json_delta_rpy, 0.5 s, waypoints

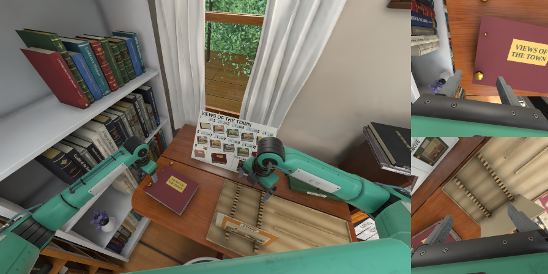R 401 -201 223, 1 0 -100, -84 -54 -1, 110. L 553 238 111, 0 1 -100, -61 -79 -1, 70. Base. Head -6 45. Camera 138 20 776, 70 -9 -71, -10 -99 2

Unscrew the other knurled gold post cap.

{"right": {"position": {"x": -0.2, "y": 0.0, "z": 0.4}, "rotation": {"roll": 0.4, "pitch": 0.1, "yaw": -0.1}}, "left": {"position": {"x": -17.2, "y": 9.7, "z": 1.7}, "rotation": {"roll": -0.4, "pitch": 0.2, "yaw": -3.4}}, "base": {"forward": 0.5, "left": -0.4, "turn_left": 0.0}, "head": {"pan": -0.1, "tilt": 0.2}}
